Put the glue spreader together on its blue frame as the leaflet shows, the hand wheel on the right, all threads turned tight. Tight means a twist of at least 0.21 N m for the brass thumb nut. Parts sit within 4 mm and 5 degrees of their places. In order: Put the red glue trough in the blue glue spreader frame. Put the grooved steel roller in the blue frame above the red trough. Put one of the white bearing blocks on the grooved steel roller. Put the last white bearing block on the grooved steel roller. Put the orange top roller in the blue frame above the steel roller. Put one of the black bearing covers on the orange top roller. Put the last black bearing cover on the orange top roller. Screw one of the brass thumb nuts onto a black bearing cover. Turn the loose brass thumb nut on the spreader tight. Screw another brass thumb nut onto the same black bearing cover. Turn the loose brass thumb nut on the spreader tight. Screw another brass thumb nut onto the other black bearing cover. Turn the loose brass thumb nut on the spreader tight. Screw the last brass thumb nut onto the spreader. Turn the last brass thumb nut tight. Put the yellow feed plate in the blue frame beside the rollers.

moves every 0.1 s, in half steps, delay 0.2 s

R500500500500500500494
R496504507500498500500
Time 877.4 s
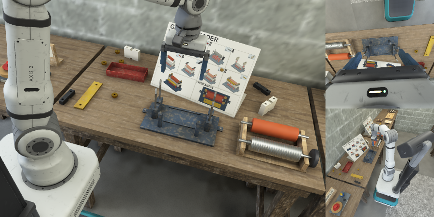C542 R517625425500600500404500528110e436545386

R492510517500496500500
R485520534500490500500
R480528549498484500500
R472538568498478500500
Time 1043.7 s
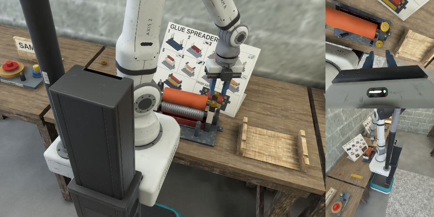C542 R551652435500600500600500510034e495525408

R500500498 B481501402
B481501400
B483501405
B486502415
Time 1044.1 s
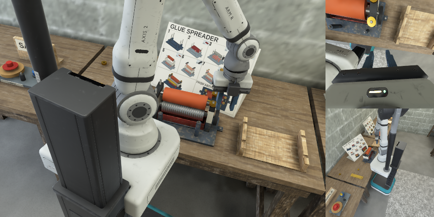C542 R555652413500600500600500491034e494525396

B491502432
B496502452
B494503476
R499500504 B483504497
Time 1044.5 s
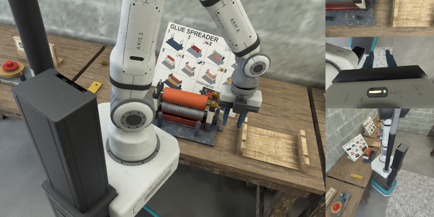C542 R557652398500600500598500478034e494525390

B471503515
B463502530
B461501542
R501500504500498500500 B465500547
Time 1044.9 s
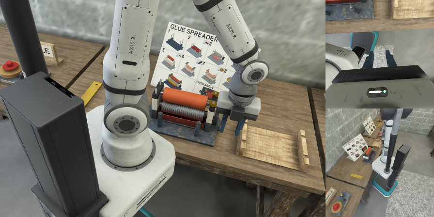C542 R552652390499600500597501476034e490525384

B474499543
B486499534
hold
hold
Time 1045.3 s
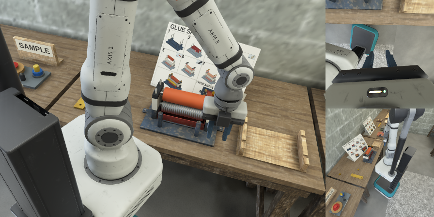C542 R542652386500600500599500483034e481525375

R503502496
R499500496
hold
hold
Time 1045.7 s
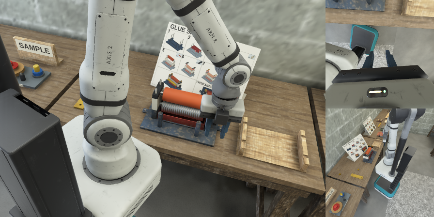C542 R542652388499600500599501486034e480525375

hold
R492492509500494500514 B500500500
R482486519500486500500
R468478534500474500500
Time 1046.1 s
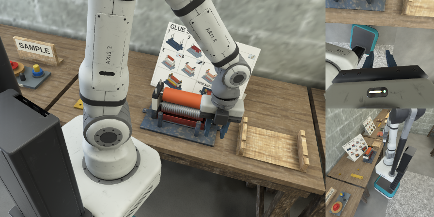C542 R541652388499600500599501487034e479525375

R457476550500462500500
R443476566500448500500
R433482576500438500500
R428490579502430500500
